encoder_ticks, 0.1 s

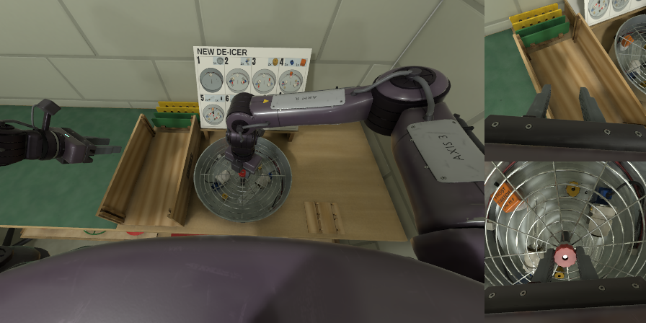R joints 88 10 -108 92 -72 -2 23, 425 11 103, 0 0 -100, -51 -86 0, 32. L joints 39 117 -60 124 -23 16 -97, 425 406 250, 56 -32 -77, -50 -87 0, 43. Torso joints 850. Base. Camera 122 5 685, 51 1 -86, 3 -100 0
3054,2160,823,3092,1228,2021,2306,32,2490,3385,1360,3455,1782,2232,939,43,850,0,0,2048

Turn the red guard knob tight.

3051,2157,828,3087,1222,2021,2611,27,2490,3385,1362,3455,1780,2233,940,43,849,0,0,2048
